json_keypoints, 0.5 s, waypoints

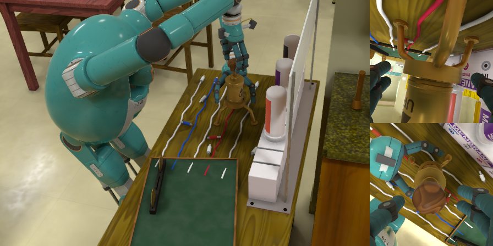R 496 15 234, 1 1 -100, 73 -69 0, 70, tips 0 -45 145, 12 42 146, -12 42 146. L 497 20 84, 27 -85 -45, 92 36 -14, 109, tips 0 63 146, 12 -62 147, -12 -64 147. Base. Camera 901 -1252 1046, -34 71 -62, 93 37 -9
{"right": {"points": [494.9, 14.4, 354.1, 463.7, 46.2, 234.0, 529.2, -15.7, 234.3], "thumb": [0.0, -44.9, 145.3], "index": [11.5, 42.2, 146.1], "middle": [-11.5, 42.4, 146.2]}, "left": {"points": [464.5, 122.6, 137.9, 556.4, 43.6, 75.7, 437.5, -3.2, 93.2], "thumb": [0.0, 63.2, 146.0], "index": [11.5, -61.9, 147.1], "middle": [-11.5, -63.8, 147.1]}, "base": [0.0, 0.0, 0.000]}

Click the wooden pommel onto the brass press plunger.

{"right": {"points": [491.0, 7.5, 388.3, 459.6, 39.4, 268.2, 525.4, -22.7, 268.5], "thumb": [0.0, -44.1, 145.7], "index": [11.5, 42.7, 146.1], "middle": [-11.5, 42.3, 146.1]}, "left": {"points": [464.6, 122.9, 137.8, 556.6, 44.0, 75.5, 437.5, -2.9, 93.1], "thumb": [0.0, 63.2, 146.1], "index": [11.5, -62.5, 146.7], "middle": [-11.5, -62.5, 146.9]}, "base": [0.0, -0.1, 0.000]}
